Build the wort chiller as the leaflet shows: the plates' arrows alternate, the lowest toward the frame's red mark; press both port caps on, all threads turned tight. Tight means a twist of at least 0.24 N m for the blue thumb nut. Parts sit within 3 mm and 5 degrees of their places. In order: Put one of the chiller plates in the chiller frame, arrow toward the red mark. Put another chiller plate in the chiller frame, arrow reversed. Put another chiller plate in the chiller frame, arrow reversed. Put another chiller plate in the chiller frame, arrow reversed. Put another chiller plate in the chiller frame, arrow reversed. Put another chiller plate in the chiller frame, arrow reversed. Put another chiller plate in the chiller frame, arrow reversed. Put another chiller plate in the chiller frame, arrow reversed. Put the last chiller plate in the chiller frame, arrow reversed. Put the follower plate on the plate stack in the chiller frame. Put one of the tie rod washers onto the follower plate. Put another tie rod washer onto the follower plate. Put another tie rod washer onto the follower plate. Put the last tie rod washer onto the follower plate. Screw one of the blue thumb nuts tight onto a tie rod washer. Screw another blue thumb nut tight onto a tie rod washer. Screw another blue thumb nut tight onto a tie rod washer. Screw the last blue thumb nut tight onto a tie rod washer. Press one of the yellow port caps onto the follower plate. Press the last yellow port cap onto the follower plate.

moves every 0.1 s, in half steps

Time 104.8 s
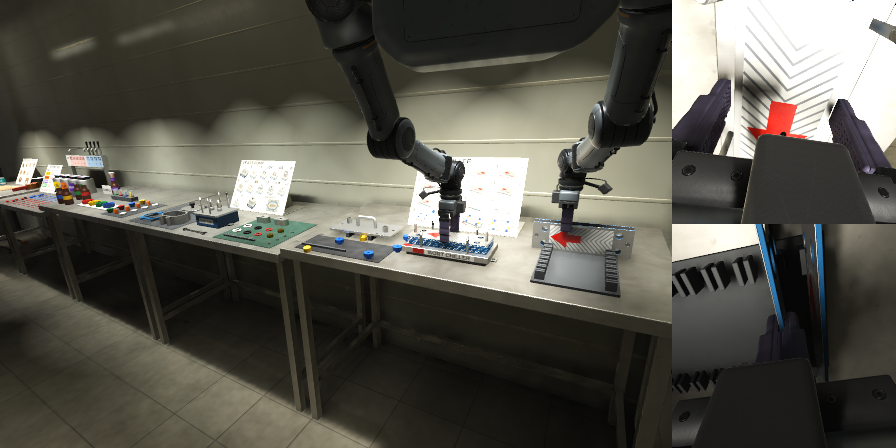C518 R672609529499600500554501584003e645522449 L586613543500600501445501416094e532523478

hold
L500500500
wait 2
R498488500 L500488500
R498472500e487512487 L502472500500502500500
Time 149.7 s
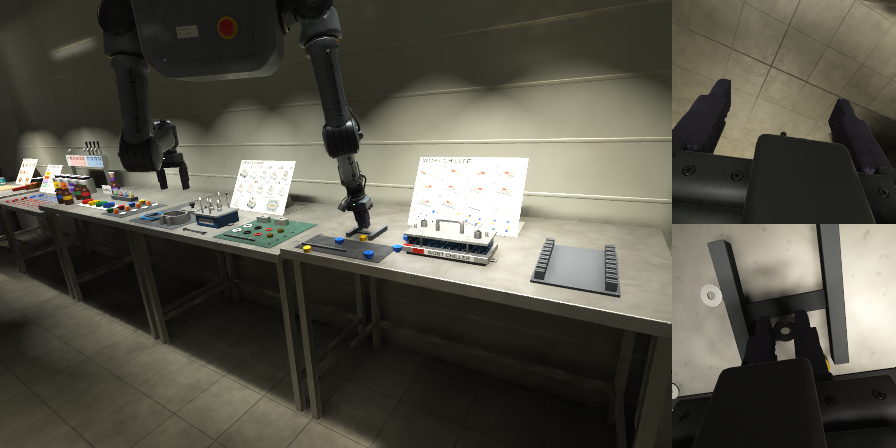C518 R520617606517595525584500445021e502524513 L340566597500600500595500468094e362524511

R564410457492500505500
R579408447489500507500
R592418439487500508500
R597436433487500508500
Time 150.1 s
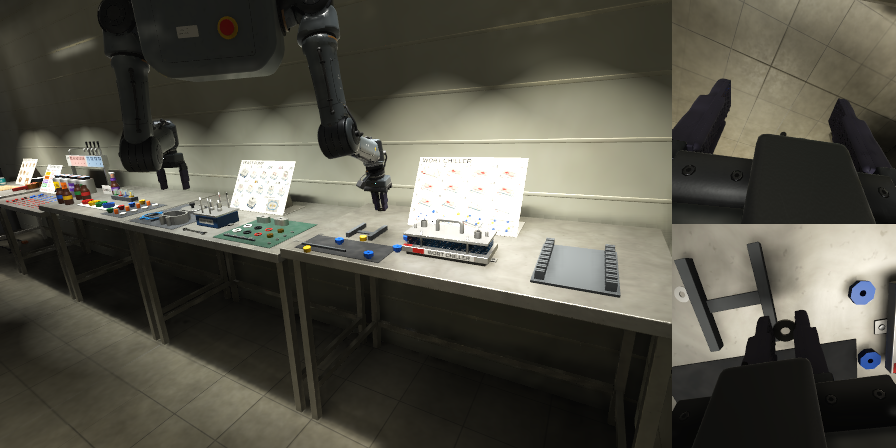C518 R538598593512598518584500445021e501523503 L341566597500600500595500468094e362524511

R599464429487500508500
R601488428485500510500
R603498428485500510500
R599500431487500508500
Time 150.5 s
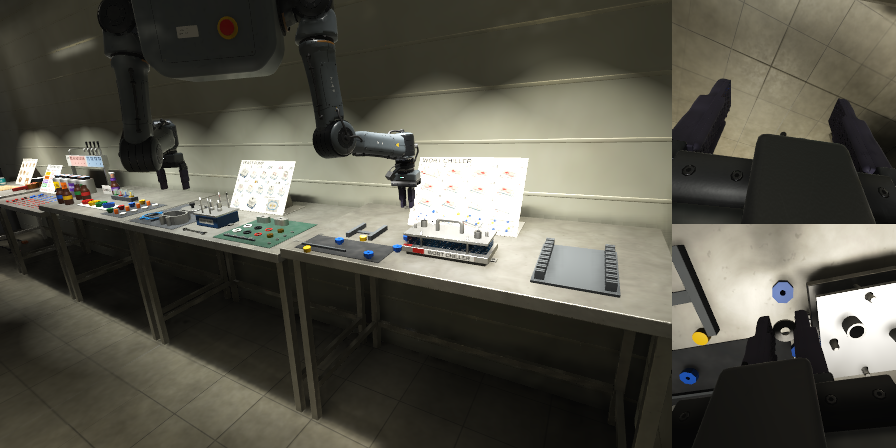C518 R560595578505600508584500445021e497524510 L341566597500600500595500468094e362524511

R593500435487500508500
R584500442487500508500
R562500459491500505500
R537500474494500503500
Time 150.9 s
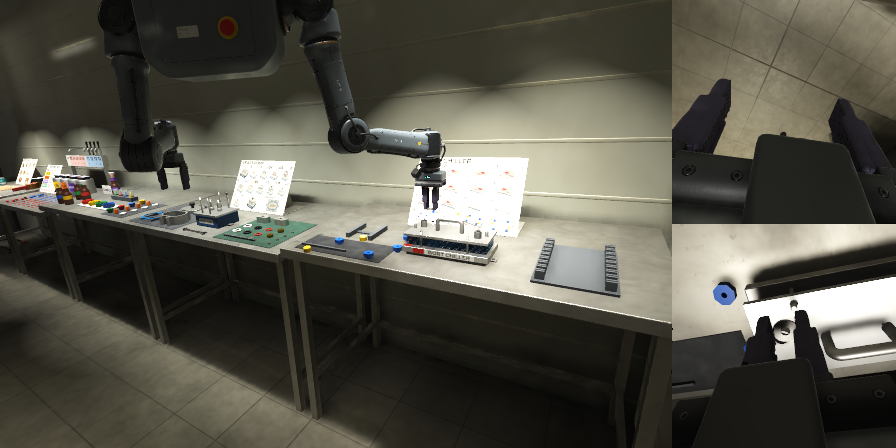C518 R576595567501600500584500445021e507523517 L341566597500600500595500468094e362524511

R515500488
hold
R500500500
hold
hold
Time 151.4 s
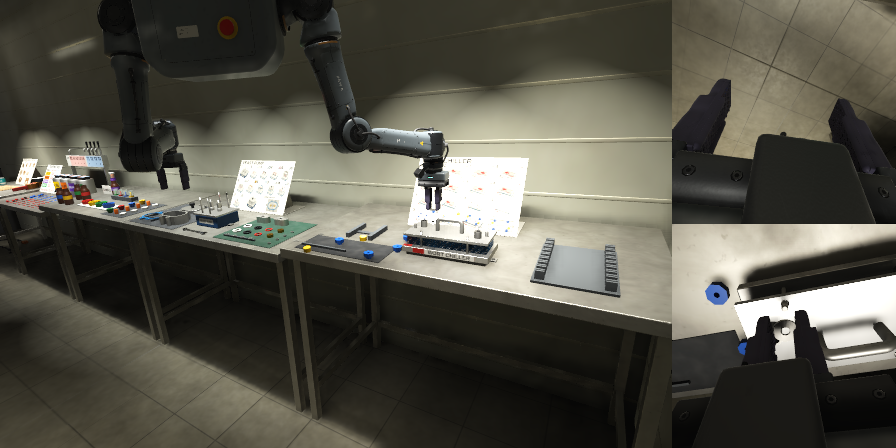C518 R577595566500600500584499446021e509523517 L341566597500600500595500468094e362524511

R500504500
R502510500
R502524500
R502536500
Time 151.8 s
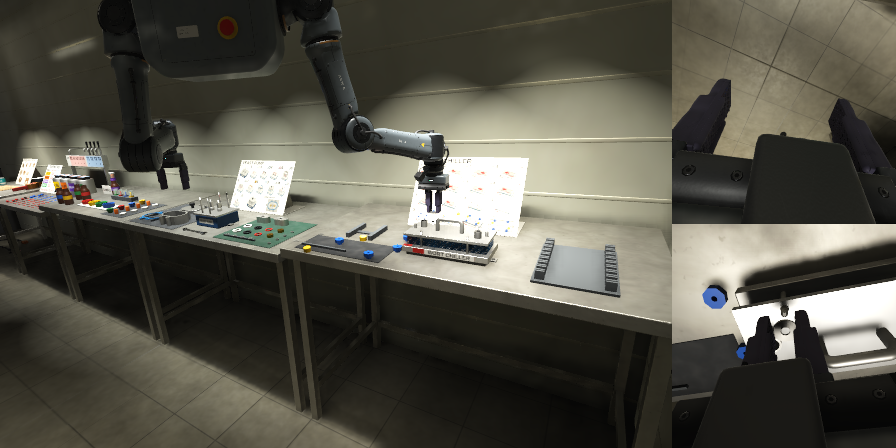C518 R578599566500600499584499446021e510522516 L341566597500600500595500468094e362524511

R500538498
R500534500
R500528500
R500522500
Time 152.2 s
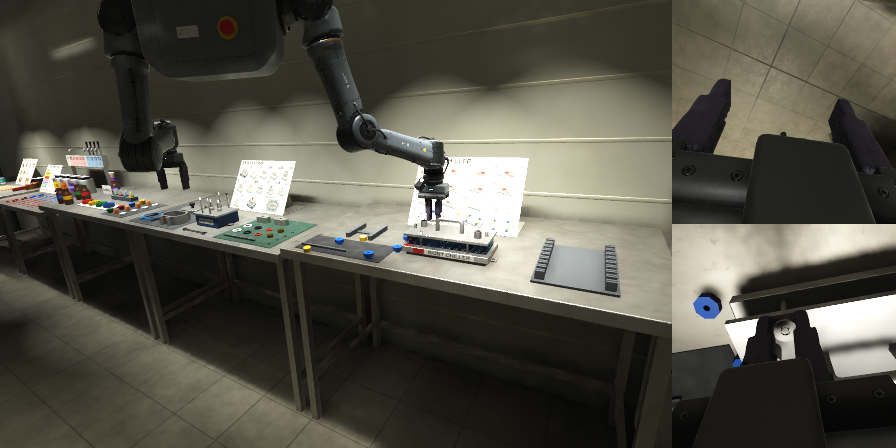C518 R578606566500600499584499446021e514521514 L341566597500600500595500468094e362524511

R500514500
R500510500500500500510
R500506500500500500509
hold
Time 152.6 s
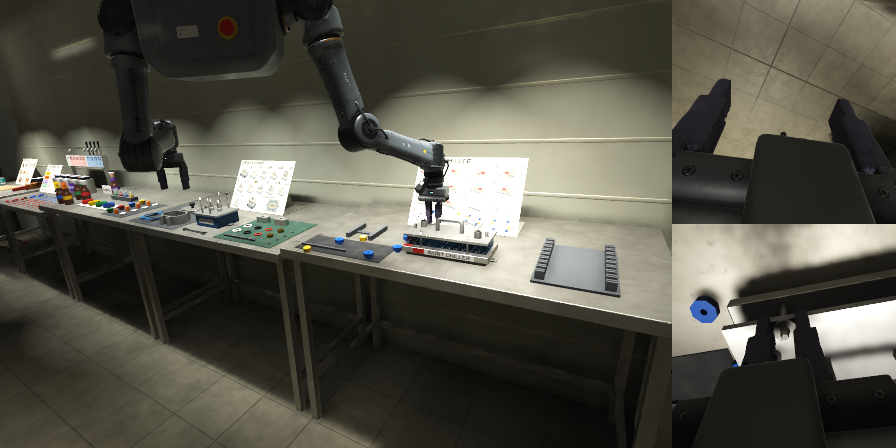C518 R578608566500600500584499445021e515521514 L341566597500600500595500468094e362524511

hold
hold
hold
hold
hold
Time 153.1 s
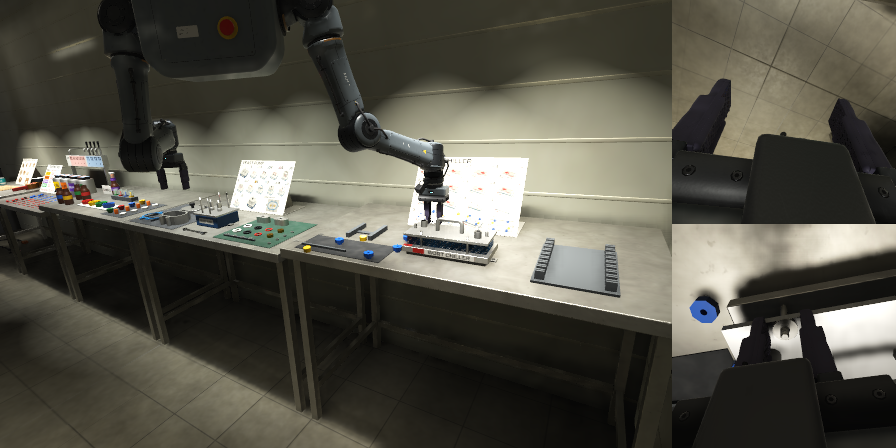C518 R578608566500600499584499445030e515521514 L341566597500600500595500468094e362524511

R496480502500500500505
R489464505
R468462516500500502500
R445470526498500502500
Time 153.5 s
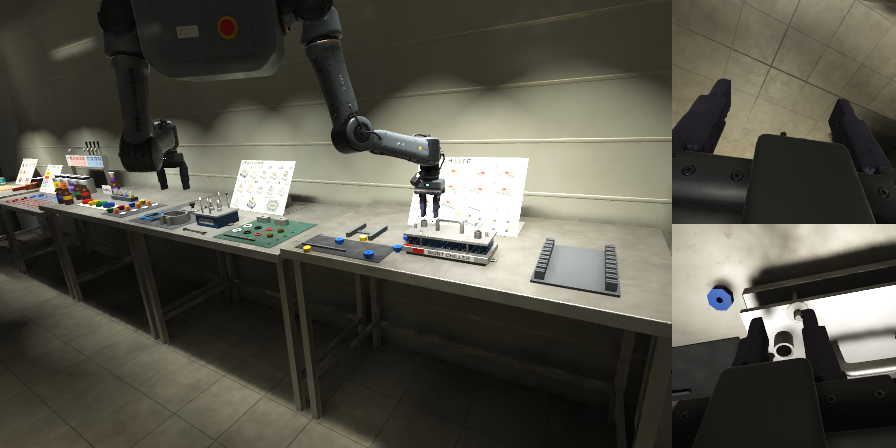C518 R573601568500600500584500445035e510522515 L341566597500600500595500468094e362524511

R420482539
R403494547496500502500
R393502550
R391502552496498502500
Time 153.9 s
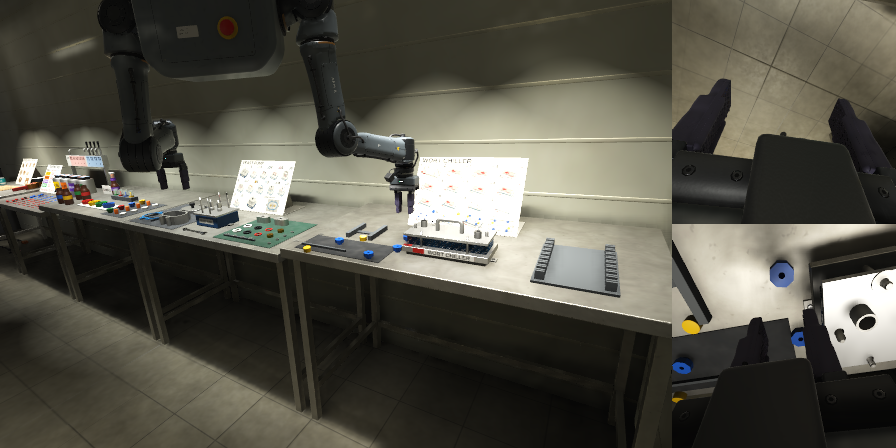C518 R551600578499600497584499446035e499524514 L341566597500600500595500468094e362524511

R391500550
R393500552498498502500
R393504550496500504500
R391508550
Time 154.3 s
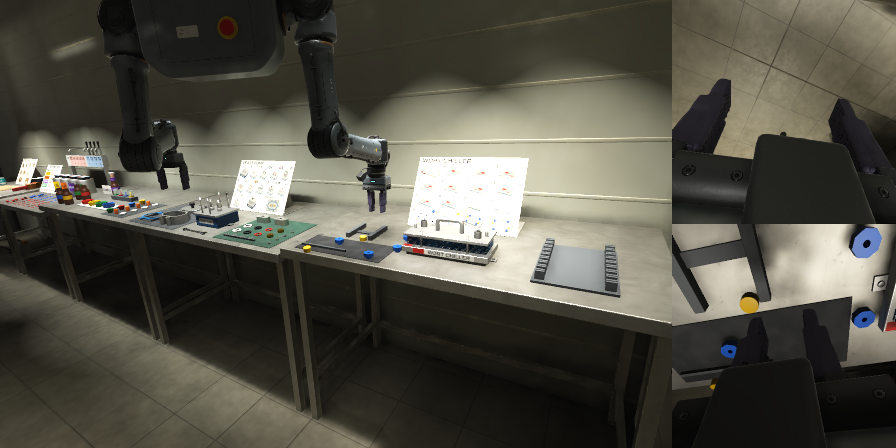C518 R527600589497600494584500446035e493525514 L341566597500600500595500468094e362524511

R391516552498498502500
R393526550496498502500
R395536552
R393544552498500502500
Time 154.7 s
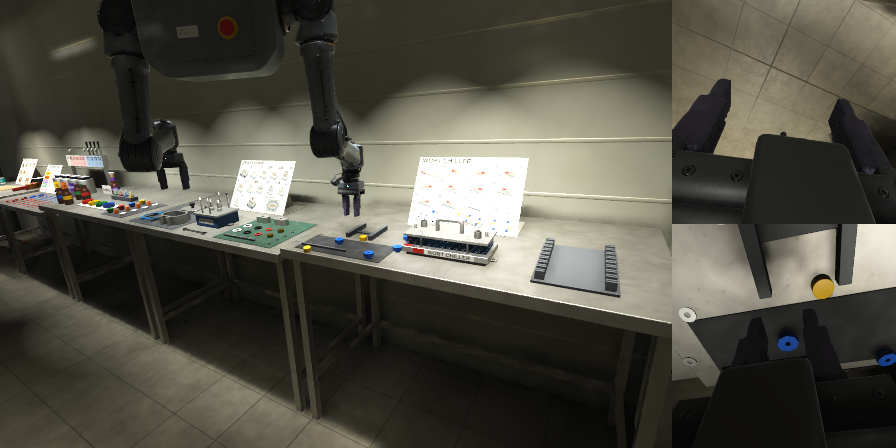C518 R506605599496600492585499447035e493525519 L341566597500600500595500468094e362524511

R393548550498498504500e501498560
R395548552498498504500
R403540547498500502500
R410532542498500502500
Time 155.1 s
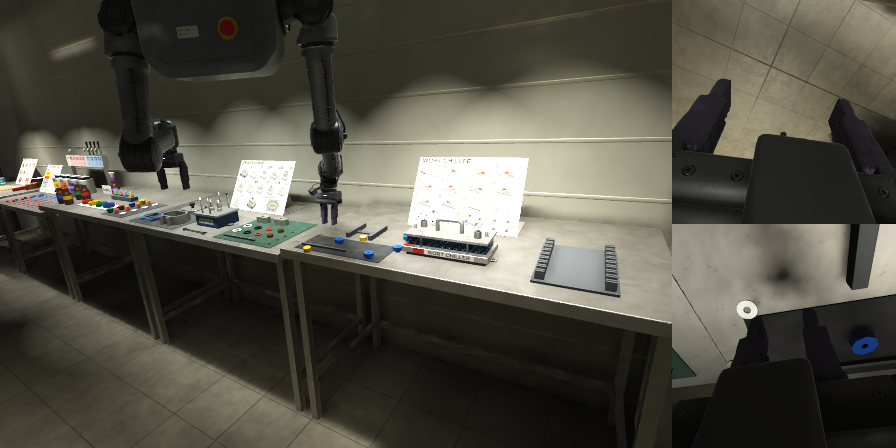C518 R481616611494599490585500448035e492523534 L341566597500600500595500468094e362524511

R437522531
R462512518
R483506506
hold
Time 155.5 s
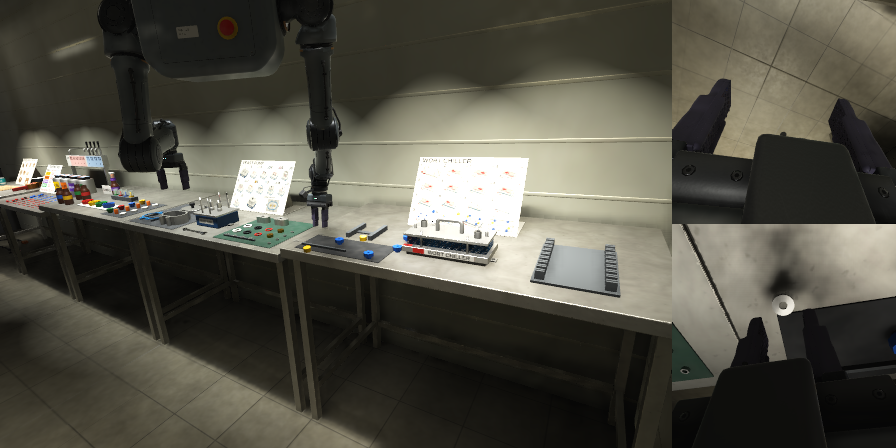C518 R473619615494599490585500448035e488522542 L341566597500600500595500468094e362524511

hold
hold
R500506500498502500500
R500514500498506500500
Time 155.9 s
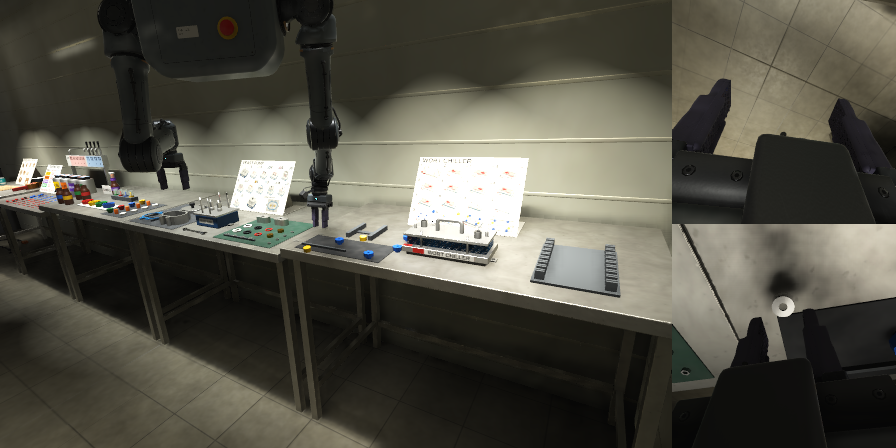C518 R473620615494599489585500447035e488521542 L341566597500600500595500468094e362524511

R502526500498506502500
R502536498500504502500
R500532500500502500500
R498524500
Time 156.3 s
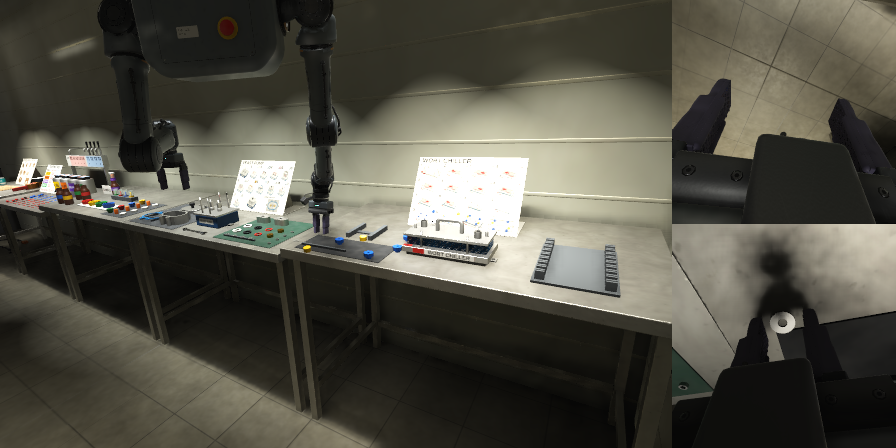C518 R473627614492599489583500444035e488520547 L341566597500600500595500468094e362524511

R498512502
R500504500
hold
R500502498500500500465
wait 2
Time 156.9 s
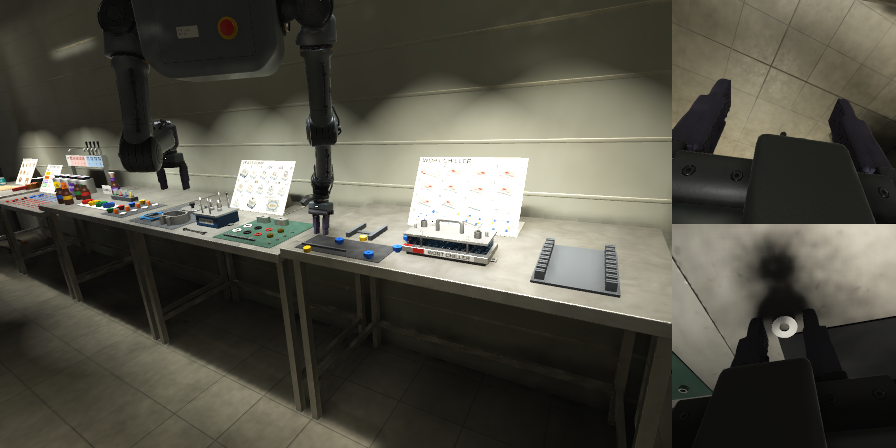C518 R473628615492599489583500444035e487519549 L341566597500600500595500468094e362524511

hold
hold
hold
hold
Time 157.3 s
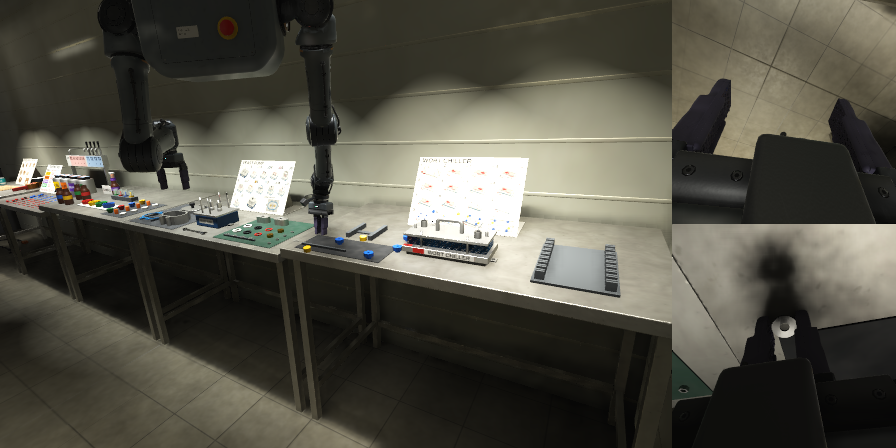C518 R473628615492599489583500444022e487519549 L341566597500600500595500468094e362524511

hold
R504486498
R507468493500498500500
R522446481500492500500
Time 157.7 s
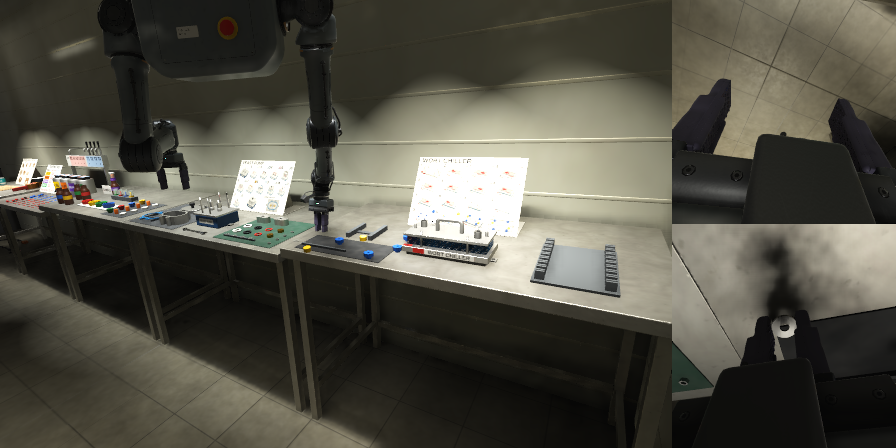C518 R474623614493599489584500445022e488521545 L341566597500600500595500468094e362524511

R540428465502486500500
R563416449502480498500
R577410435502474498500
R585414430502470500500
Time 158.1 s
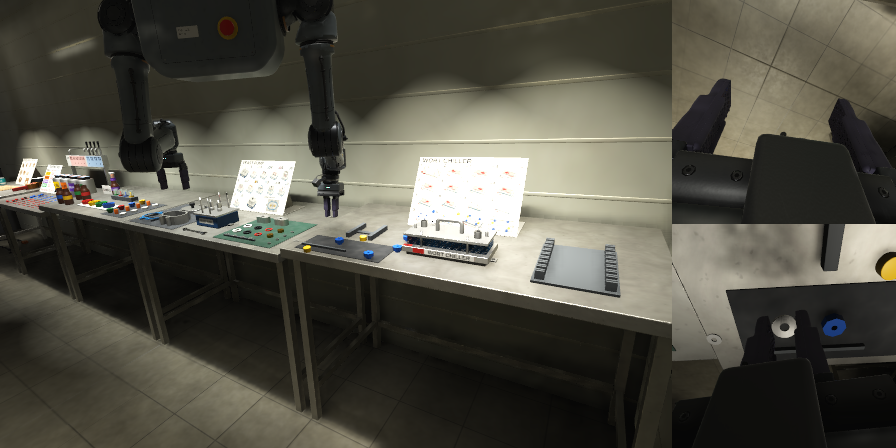C518 R489604602495599491592501460022e491525524 L341566597500600500595500468094e362524511

R590428426502468498500
R594454421502468498500
R598478419502468498500
R596494419502468500500
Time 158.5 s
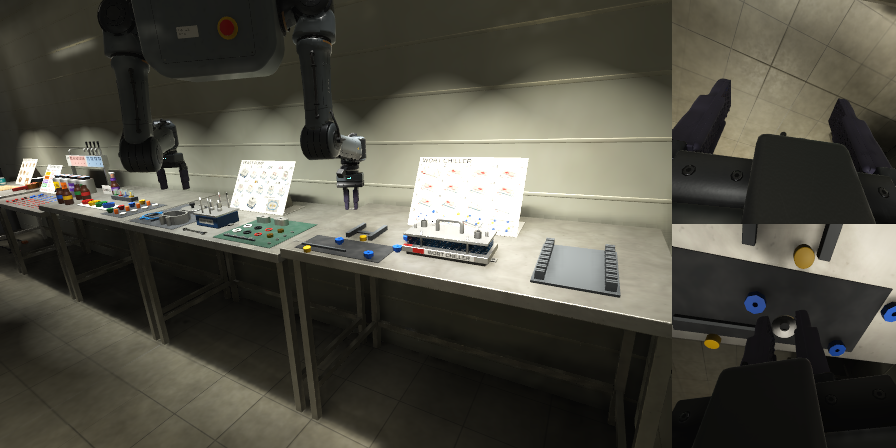C518 R509595585498600492599500483022e488524508 L341566597500600500595500468094e362524511

R596500421504466500500
R596500423504466500500
R596500421502468500500
R594500421502468500500e512496485
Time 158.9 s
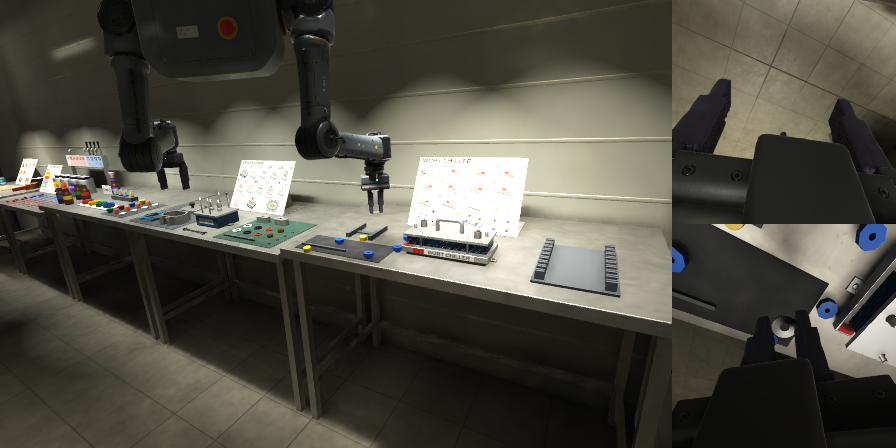C518 R530596568499600495600501509022e487523501 L341566597500600500595500468094e362524511

R594500421504468500500e523498487
R596500421504468500500
R592500423502468500500
R587498428502470500500
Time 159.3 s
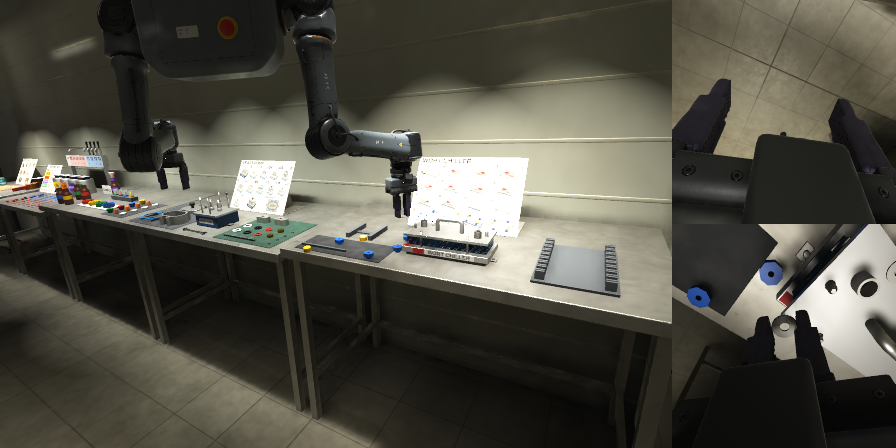C518 R551596551501600498594500533022e493522498 L341566597500600500595500468094e362524511

R579498435502472502500
R557500451502480502500
R533500472502488500500
R513500489
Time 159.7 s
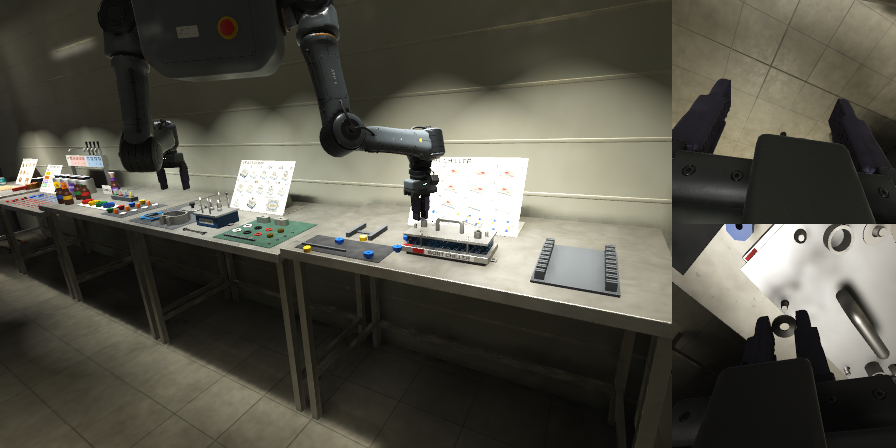C518 R562595542500600499589500545022e503520494 L341566597500600500595500468094e362524511

R504500498
hold
hold
R500504500
R498510500
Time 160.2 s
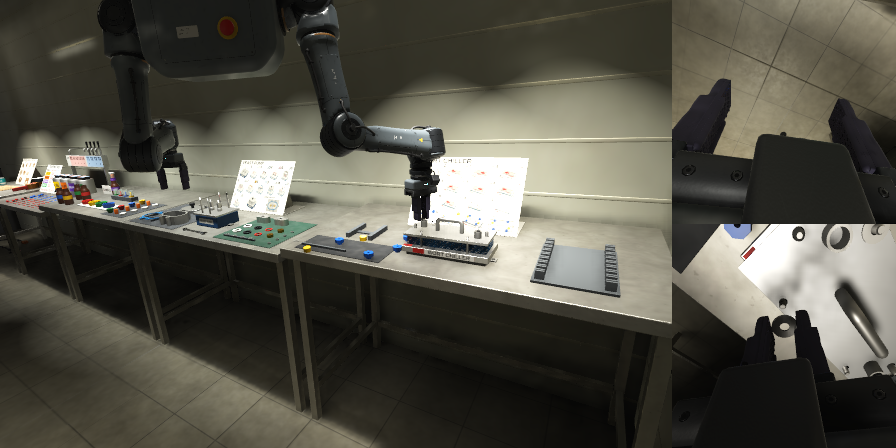C518 R562596542500600499589500545022e503520493 L341566597500600500595500468094e362524511

R498522498
R498534498
R500538498
R500534500
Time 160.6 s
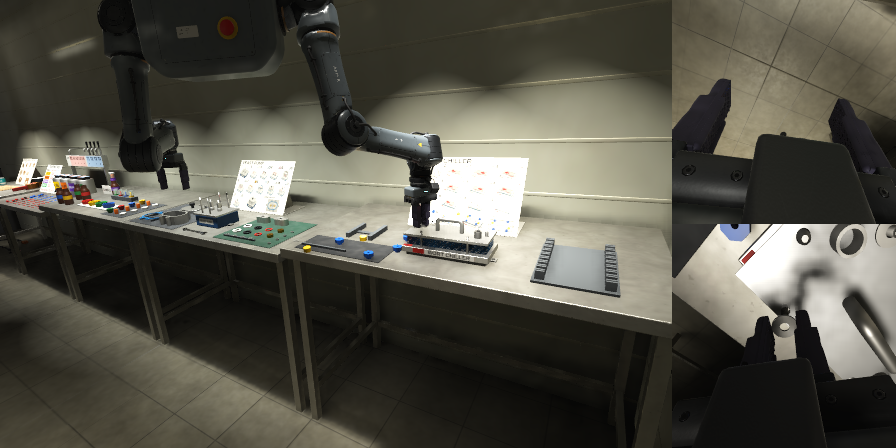C518 R562602541500600499589500545022e505519490 L341566597500600500595500468094e362524511

R500528500
R500522500500500500500
R500514500
R500508500500500500510
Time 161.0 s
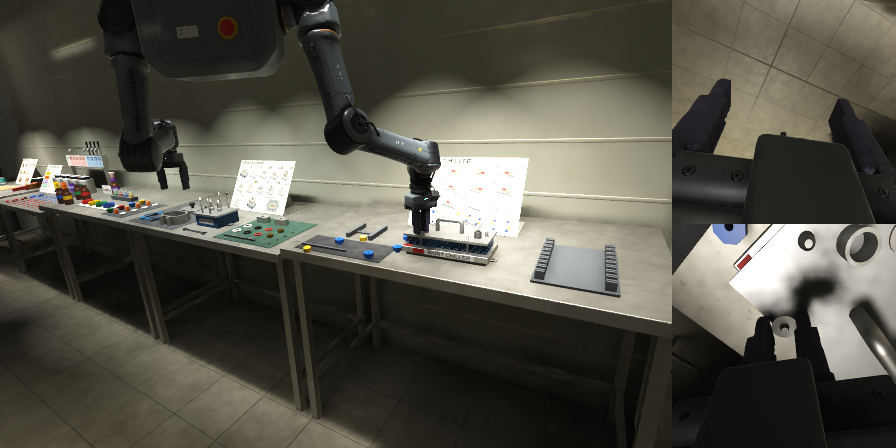C518 R562607541500600499589500545022e507518489 L341566597500600500595500468094e362524511

R500504500500500500507
hold
hold
hold
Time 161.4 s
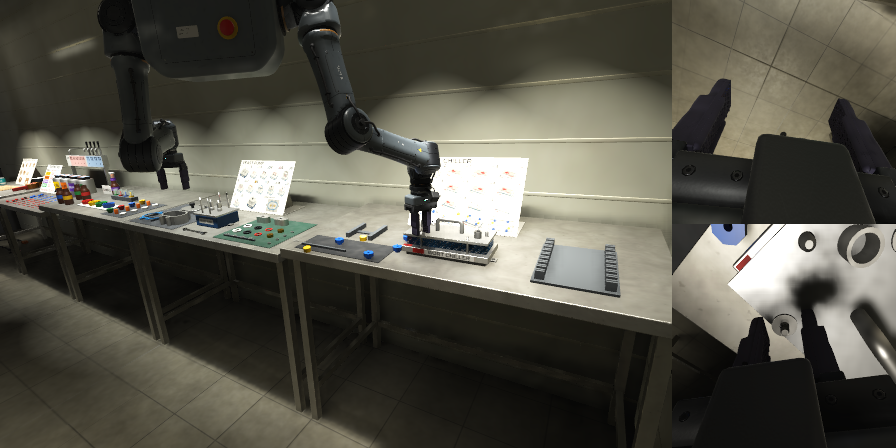C518 R562608541500600499589500545032e507518489 L341566597500600500595500468094e362524511

hold
hold
hold
R496484502500500500505
R491470505
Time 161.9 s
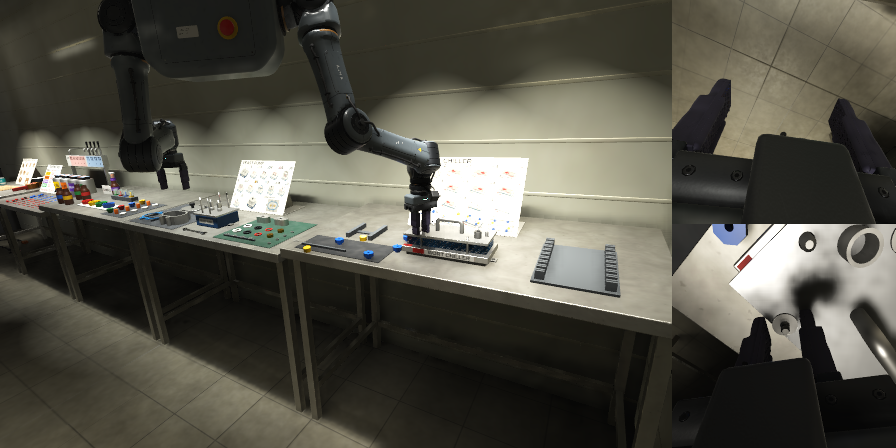C518 R561606541500600499589500545029e506518489 L341566597500600500595500468094e362524511

R470474515
R447484526
R422494541e450508504
R405498551
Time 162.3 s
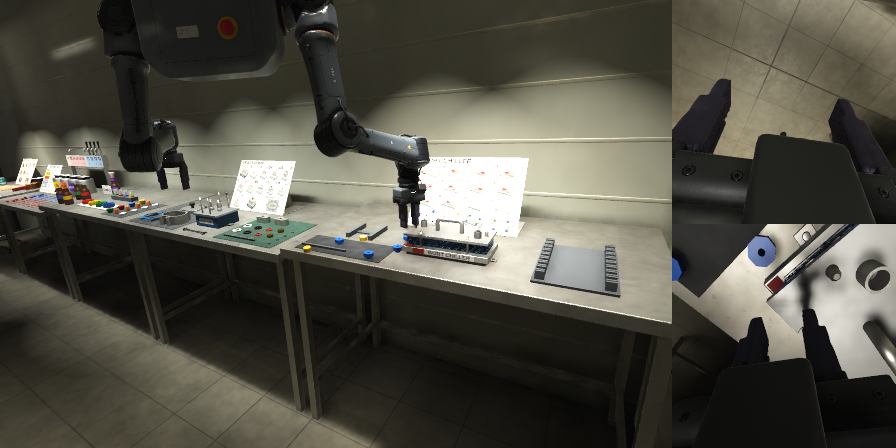C518 R553602546500600499589500545034e498520490 L341566597500600500595500468094e362524511

R396500556
R396500556
R396500556
R396500556
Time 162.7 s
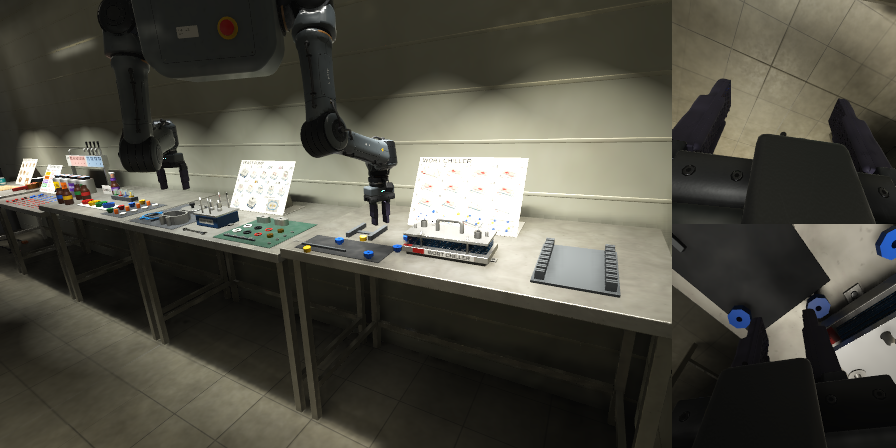C518 R527602560500600499589500545034e492519487 L341566597500600500595500468094e362524511

R396500556
R396500556
R395506554
R396512556
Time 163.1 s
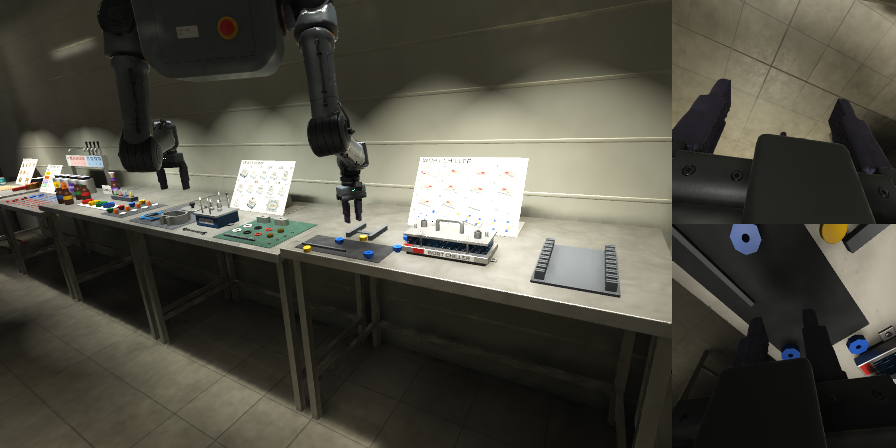C518 R504603572500600499589500545034e496519489 L341566597500600500595500468094e362524511

R396520558502500502500
R396528556
R393536554
R394538556
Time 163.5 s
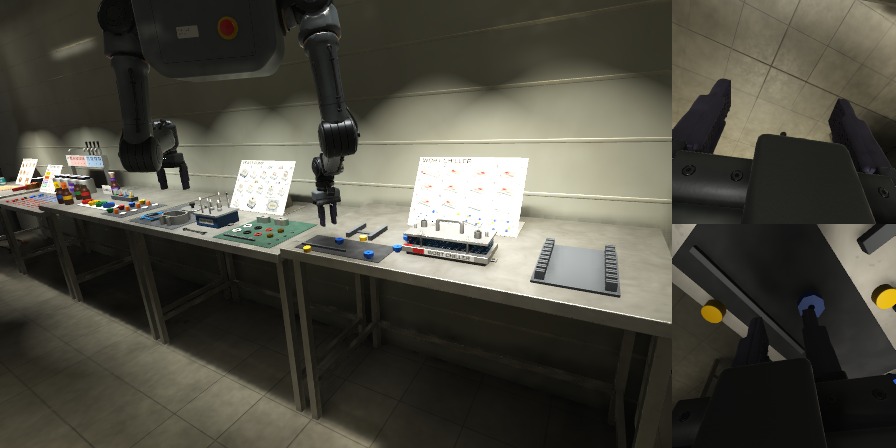C518 R481609584500600500589500545034e500523502 L341566597500600500595500468094e362524511

R396538556
R396538556
R401532551
R415524546
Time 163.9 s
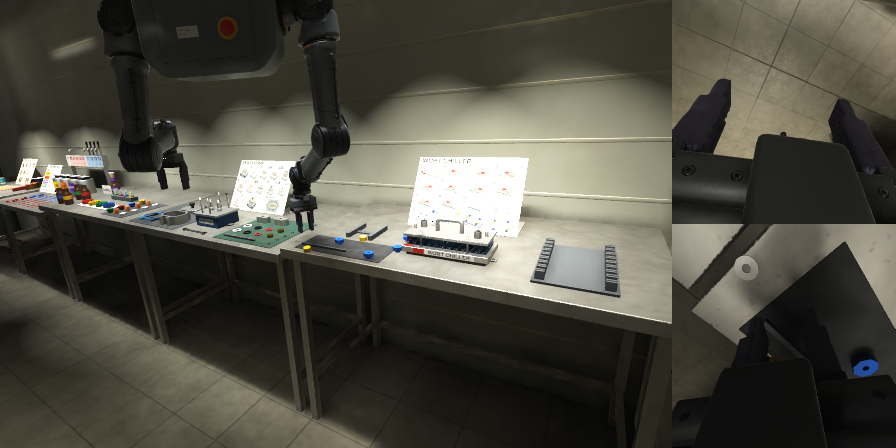C518 R458617596500600500589500545034e493525521 L341566597500600500595500468094e362524511

R439516533
R462510520
R483504508
hold
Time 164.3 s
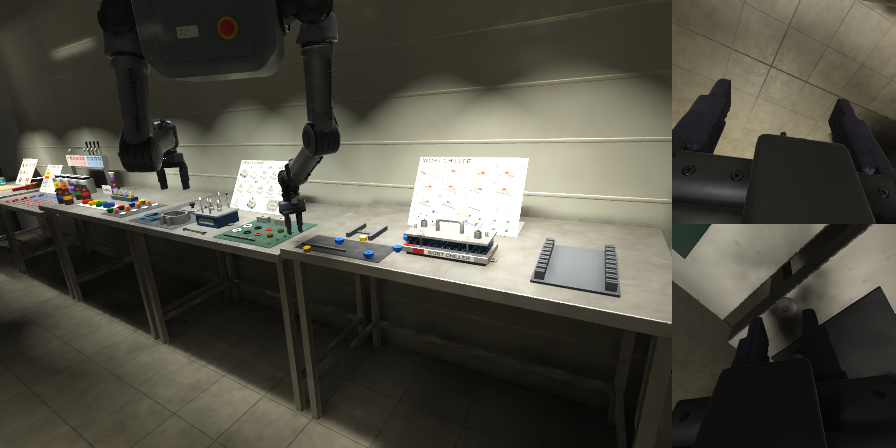C518 R449619601500600500589500545034e487524529 L341566597500600500595500468094e362524511

hold
R502500500500494500500
R502502502500488500500
R502510502500480500500
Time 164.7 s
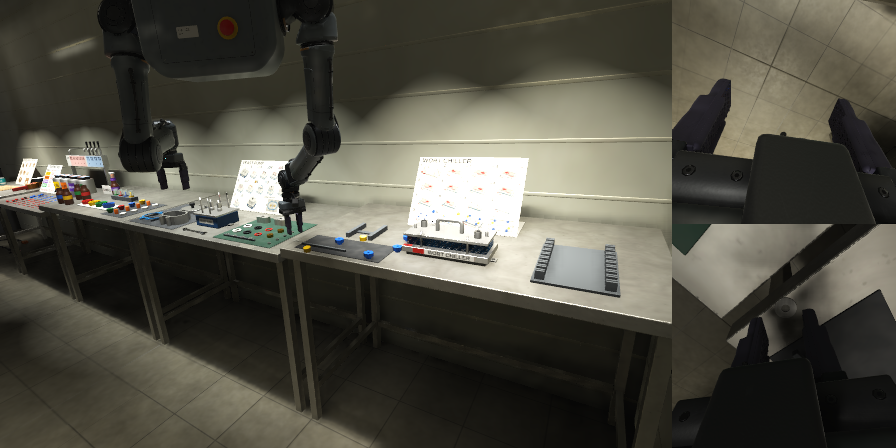C518 R449619601500600500587500549034e488524530 L341566597500600500595500468094e362524511

R502520502500476500500
R502530500500484500500
R502536500500492500500
R500530500
